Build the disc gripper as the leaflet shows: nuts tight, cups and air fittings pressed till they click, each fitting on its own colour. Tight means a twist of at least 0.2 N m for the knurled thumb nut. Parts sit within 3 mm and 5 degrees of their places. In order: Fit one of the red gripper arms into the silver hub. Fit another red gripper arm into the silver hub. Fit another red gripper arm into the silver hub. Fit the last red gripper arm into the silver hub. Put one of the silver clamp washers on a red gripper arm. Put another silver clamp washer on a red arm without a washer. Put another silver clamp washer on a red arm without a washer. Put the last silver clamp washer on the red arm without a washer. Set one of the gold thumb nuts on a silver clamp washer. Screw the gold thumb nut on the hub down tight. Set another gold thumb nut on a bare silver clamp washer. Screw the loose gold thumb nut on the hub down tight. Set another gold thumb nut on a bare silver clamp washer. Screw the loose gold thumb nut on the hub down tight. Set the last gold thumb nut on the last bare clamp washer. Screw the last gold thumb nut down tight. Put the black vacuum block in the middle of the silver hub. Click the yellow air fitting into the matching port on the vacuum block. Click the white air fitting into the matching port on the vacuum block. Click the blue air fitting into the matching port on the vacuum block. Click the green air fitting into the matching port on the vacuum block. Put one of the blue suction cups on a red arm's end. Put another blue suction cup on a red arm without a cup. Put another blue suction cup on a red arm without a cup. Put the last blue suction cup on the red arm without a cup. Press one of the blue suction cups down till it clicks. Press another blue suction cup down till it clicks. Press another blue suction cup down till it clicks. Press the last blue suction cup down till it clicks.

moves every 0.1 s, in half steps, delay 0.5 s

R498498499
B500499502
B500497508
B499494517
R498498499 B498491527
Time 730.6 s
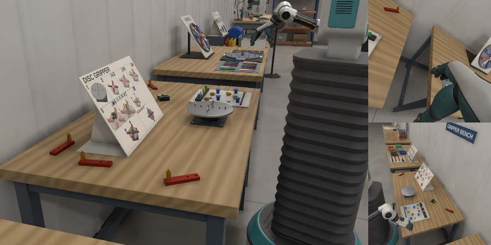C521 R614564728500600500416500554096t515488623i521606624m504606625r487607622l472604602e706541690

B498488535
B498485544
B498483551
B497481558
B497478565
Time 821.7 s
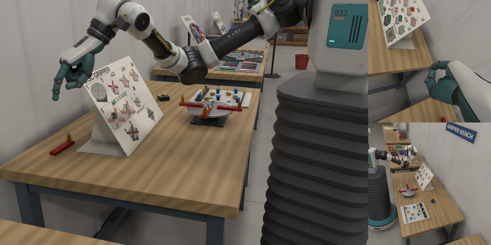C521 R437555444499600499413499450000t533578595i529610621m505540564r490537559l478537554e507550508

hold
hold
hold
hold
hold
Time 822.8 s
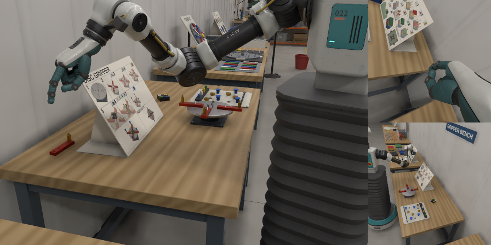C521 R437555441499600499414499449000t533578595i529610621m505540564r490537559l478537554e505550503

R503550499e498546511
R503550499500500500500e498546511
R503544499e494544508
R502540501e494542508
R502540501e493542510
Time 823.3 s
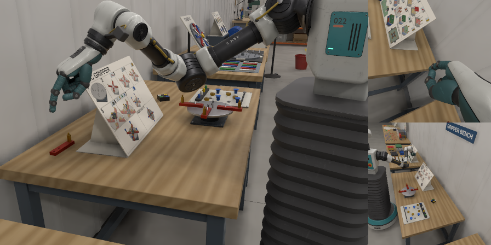C521 R437562440499600499414499449000t533578595i529610621m505540564r490537559l478537554e505555503

R502542501e493542510
R503544499500500500500e493542510
R504544501e494540513
R504538501e493536514
R504538501e491536513
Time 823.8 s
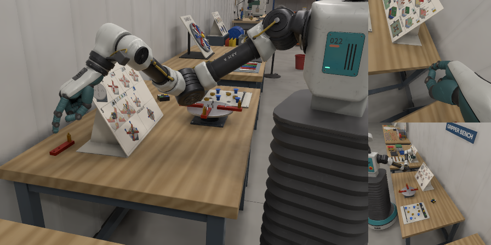C521 R437575440500600499414499449000t533578595i529610621m505540564r490537559l478537554e504566505

R503542499e491538513
R502542501e490536515
R502544501e491534518
R503542499e491532521
R504540501e490530522
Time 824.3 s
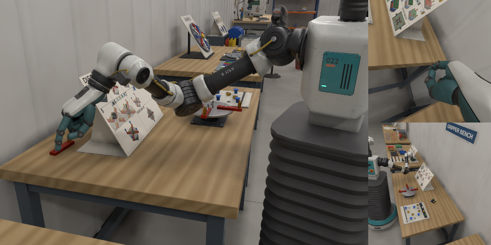C521 R437586440500600499414499449000t533578595i529610621m505540564r490537559l478537554e503577507

R504532501e487524523
R503524502e484518523
R502514501e488508518
R503502499
R503492499499500502500
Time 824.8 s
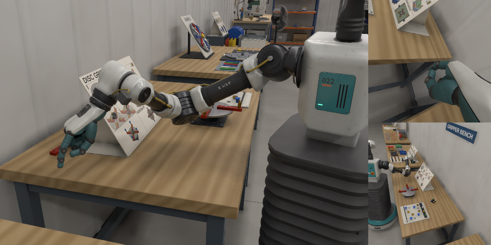C521 R437598440500600499414499449000t533578595i529610621m505540564r490537559l478537554e501586511

R504496501
hold
hold
R498500503500502500500
R481494518500510500500
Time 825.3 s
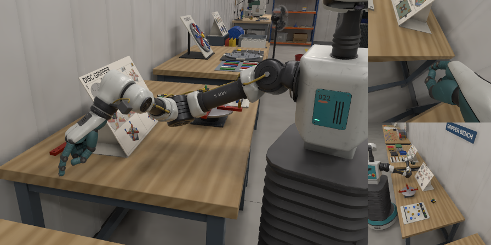C521 R437602440499600499414499449000t533578595i529610621m505540564r490537559l478537554e498590515

R460486538499522502500
R440480558499538502500
R427478569499550504500
R424478574499556504500
R426478575501560506500
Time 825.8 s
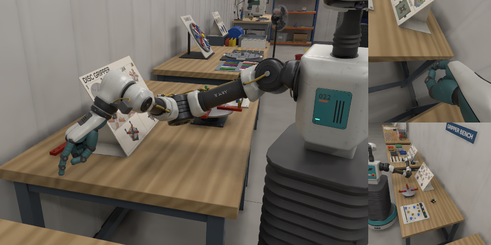C521 R436602441499600499413499450000t533578595i529610621m505540564r490537559l478537554e498590515

R436480578501562506500
R448484578501562506500
R458486588503564507500
R469492593504564505500
R481506598504562505500
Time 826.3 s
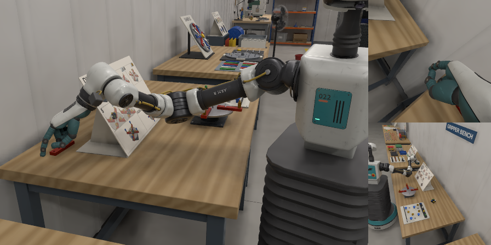C521 R419598456497600498401496484000t533578595i529610621m505540564r490537559l478537554e496587514

R489524596502562504500
R494552578505556503500
R497574551503548502500
R502578523503534502500
R503564509503522502500
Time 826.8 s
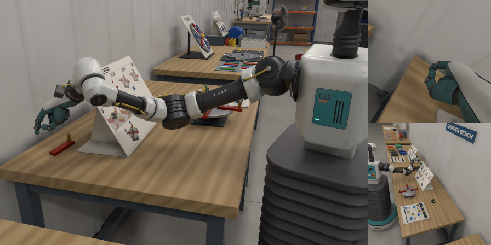C521 R407596477493600502407493537000t533578595i529610621m505540564r490537559l478537554e494588505

R505536503
R504512501
hold
hold
hold
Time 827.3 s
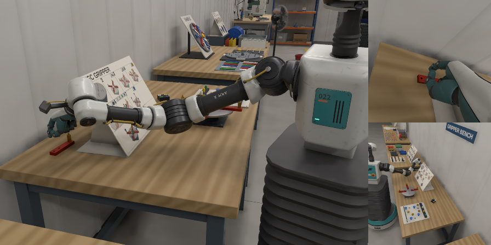C521 R405610491493600507429490570000t533578595i529610621m505540564r490537559l478537554e496591503

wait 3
R506506502497502501500
R505516503
R505520503
R503516502
R504516501
R503518502
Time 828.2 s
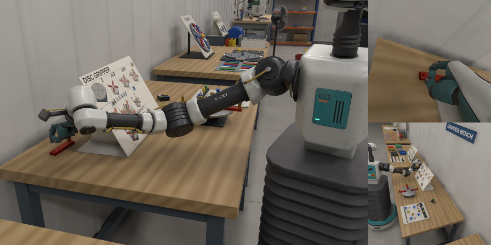C521 R405614491493599508431489571000t533578595i529610621m505540564r490537559l478537554e497593502

R504516501
R504510501
hold
hold
hold
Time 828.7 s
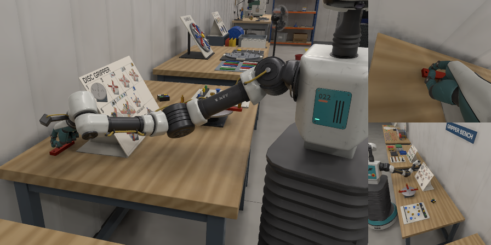C521 R405619491493600507431490572000t533578595i529610621m505540564r490537559l478537554e498595503

R502498501502500501500
R501502503
R502504501
R503504499
R503502495
R502500489
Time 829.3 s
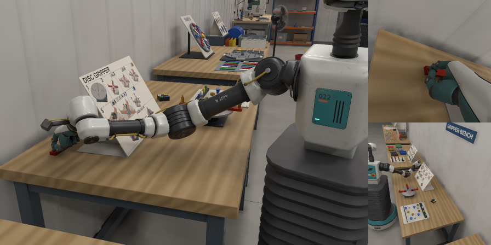C521 R405622491493599507431490572000t533578595i529610621m505540564r490537559l478537554e498596503

R502500482
R502498472i501498501
R501498462i501497501
R500498457
R499498454i501496501
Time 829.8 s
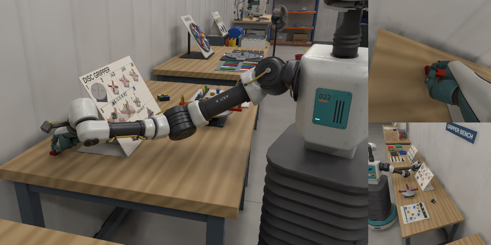C521 R405623491492599508432489572000t533578595i528611621m505540564r490537559l478537554e498597502

R498498453
R494498451i501496502
R494500451i500496502
R493498452
R494498455
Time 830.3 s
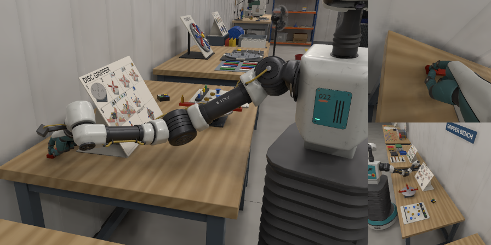C521 R404623484492599508432489572000t533578595i529612621m505540564r490537559l478537554e498598494

R494498462i500495502
R497498472
R501496484
R502490494
R503480499
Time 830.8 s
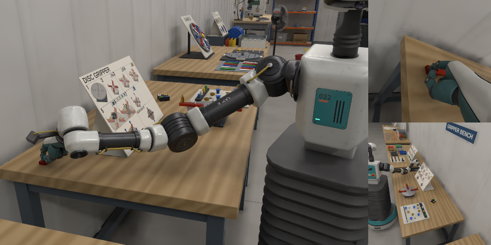C521 R403623473492599508432489572000t533578595i529611621m505540564r490537559l478537554e498595480

R503466502i500498500
R503454502i500500499
R503450502i500503499
R504464501i500503499
hold
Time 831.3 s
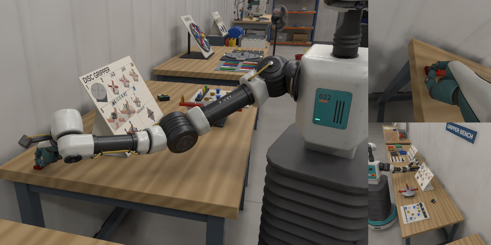C521 R401622467492599508432489572000t533578595i529609622m505540564r490537559l478537554e498592473

hold
hold
Rt500498502m500500501
Rt498484516i498499501m500499512
Rt493455530i497498502m500511541r500500501l500500501
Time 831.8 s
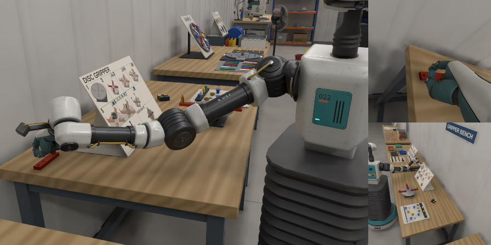C521 R401614467492599508431489572000t533578595i529609622m505540564r490537559l478537554e496589472

Rt487429527i496497502m500541556r500502505l501500502
Rt485428512i497497502m501564545r500501505l501501504
Rt488451499m501548520
Rm500530502r500500502
Rr500501501
Rr500501501l501501501
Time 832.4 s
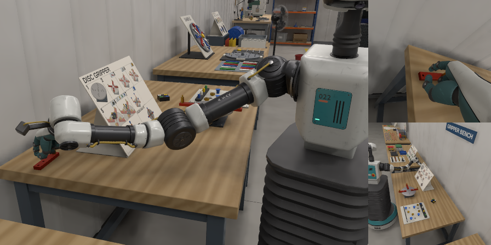C521 R401614467492599508431489572000t531562612i527609622m505538581r490537559l478537554e496589472

R503494502500498500500t500503501i500496501m500498500r500502502
R499478509501490498500t500516501i500485501m500487500
R493456522501480496500l500500501
R482452541500466493500t500511500i500489500m500488500
R474466560500452493500t500510500i500489500m500488500
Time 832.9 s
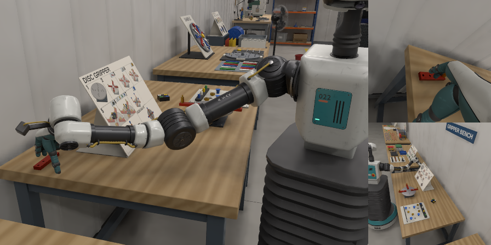C521 R401614466492599508431489572096t515489623i524606624m506604625r490539564l478538558e496589472

R468486570501442491500t500514500i500488500m500488500
R468494570504442491500t500513500i500489500m500488500
R472508560503450492500t500510500i500490500m500489500
R479524546502464494500t500502500i500495500m500495500
R489524527501480498500t500502500i500496500m500496500
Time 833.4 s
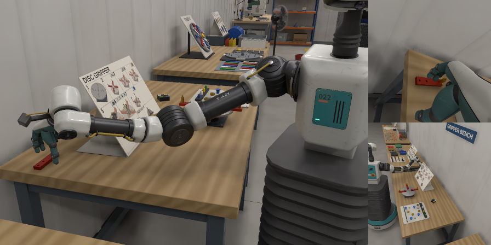C521 R399608470494600507423491563072t515504624i524591625m506592625r490540566l479539560e495587477

R499512512t500502500
Rt500501500m500499500
Rt500502500m500499500
hold
hold
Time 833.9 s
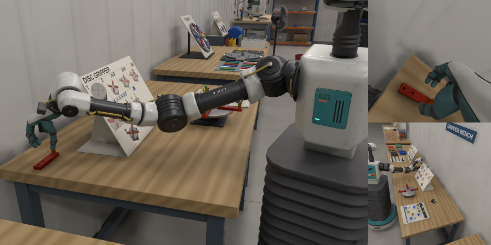C521 R391609485499600508403497524040t515519625i524574626m506575625r490541566l479539560e492584494

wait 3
R506512499
R506528499498498499500
R506540499
R503536502500500500500
R504528501
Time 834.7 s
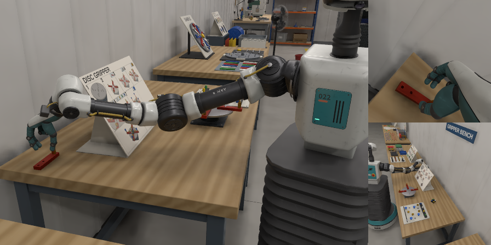C521 R391611487498600508402497521036t515521625i524572626m506572625r490541566l479539560e492585496

R504516501
R504506501
R504502501
R504500501
hold
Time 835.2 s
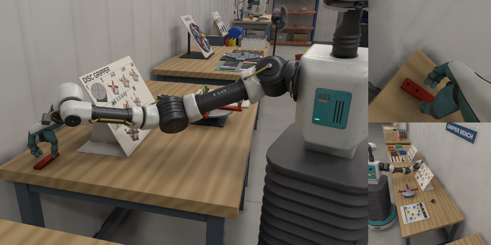C521 R391619486499600508402497520036t515521625i524572626m506572625r490541566l479539560e493587496

hold
Rt500506500i500494500m500495500
hold
R503498502i500494500m500495500
Rt500506500i500494500m500495500
Rt500506500i500494500m500495500
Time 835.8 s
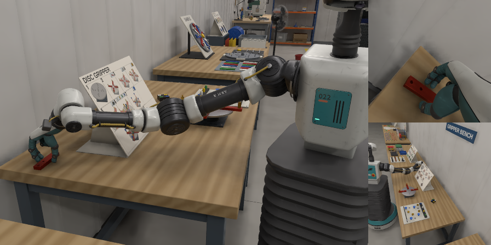C521 R391622486499600508402497521036t515522625i524572626m506572625r490541566l479539560e494588496

Rt500506500i500498500m500495500
Rt500502499m500498500
Rt501511497i499494498m500497498r500500499l500500499
R504496501t502520494i498489497m500493497r500500497l501500497
R504492501t502526491i498487496m500490495
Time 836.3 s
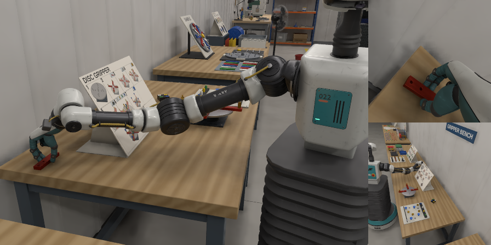C521 R391622486499600508402497521022t515527625i524564626m506565625r490541566l479539560e493588495

R504484501r500500497l501501497
R503476502i498487496m499489496r500500497l501500497
R506470502t503524492l500500498
R506472502r500500497l500500498
R504478501
Rm500489495r500501497l500501498
hold
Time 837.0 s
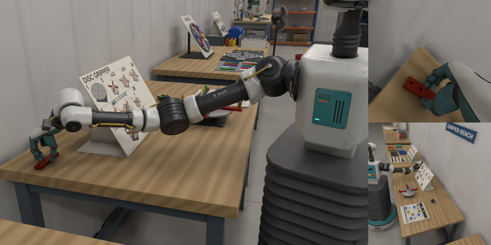C521 R391621486499600508402498521018t514530624i524563626m506564625r490540563l479539557e493588496

hold
Rr500501498l500501498
R508478498500498500500
R513450494500496500500
R530430477500492500500r499501499l500501499
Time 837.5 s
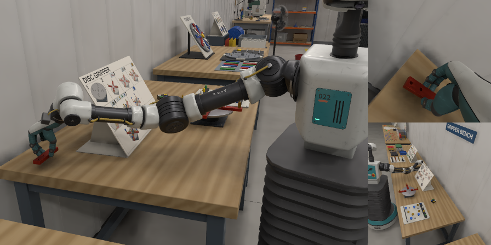C521 R390617486499600508402497521018t514529625i524563626m506563625r490540559l479540554e493587496

R557430451500490500500
R582452427500486500500
R599476410500482500500
R606500402498480499500
R605510400498480499500
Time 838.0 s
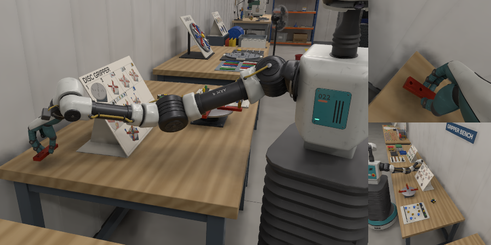C521 R392612485499600508402497519018t514529625i524562626m506563625r490542556l478541551e493586496

R601512406499484497500
R590512416499488497500
R567508436499492497500
R537502467
R513498492498498499500
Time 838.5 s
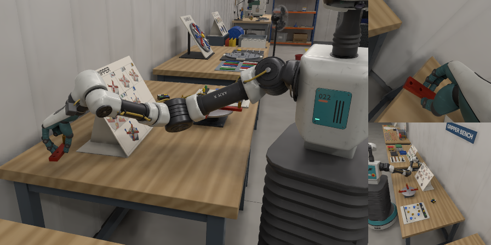C521 R412605466497600508400496506018t514529625i524562626m506563625r490542556l478542550e496591506

hold
R502496501t504524491r500501500
hold
R504488498e501494496
R503478499e503484495
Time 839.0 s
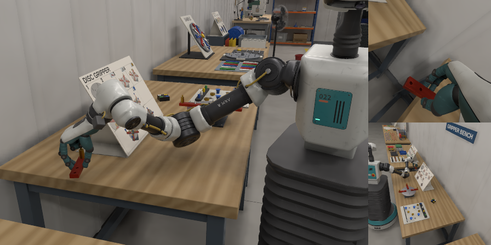C521 R428607451497600508400497498018t514529625i524562626m506563625r490542556l478542550e501601500

R502462501e506470494
R503452502e508460491
R504444501499500502500e508454488
R504436501e507450486
R503438499e506450487
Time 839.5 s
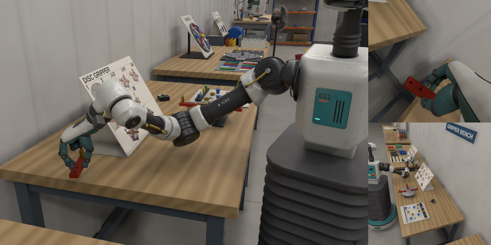C521 R428607451497600507400497497018t515530624i524563626m506563625r490543556l478542550e501601500

R503444499e506452487
R503454499e508456491
R502454501e507456493
R502452501e506454494
R503454499e506454494
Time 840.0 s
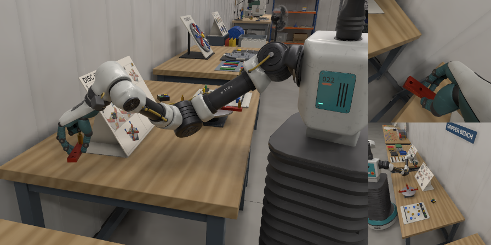C521 R428594451497600506400497497018t515530624i524563626m506563625r490543556l478542550e503591498

R504452501e506454494
R504454501e505454496
R502454501e505454496
R503454499e505454496
R503452499e503452495
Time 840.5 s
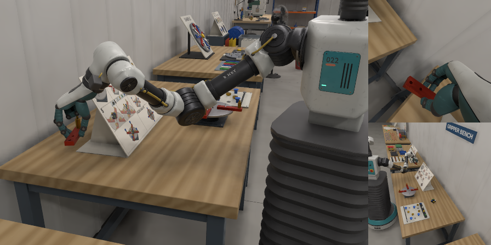C521 R428583451497600506400497497018t515530624i524563626m506563625r490543556l478542550e504580495

R503452499e503452495
R503454499502500501500e504452498
R504452501t503523492i497486495e504452498
R504454501e503452499
R504462501e503454502
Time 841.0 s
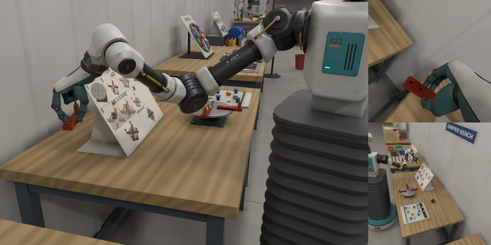C521 R428572451497600506400497497018t515530624i524563626m506563625r490543556l478542550e506569494

R503476499e504466505
hold
hold
R503496502
R503492502500500500500
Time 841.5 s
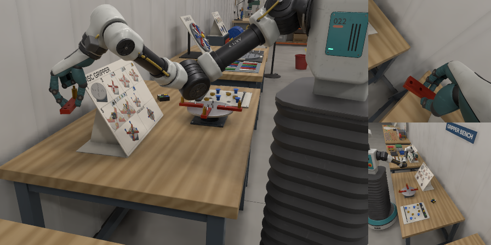C521 R428562451496600507400497497018t515529624i524563626m506563625r490543556l478542550e507558493

hold
hold
B498500499
R503492499 B493499496
B486497492
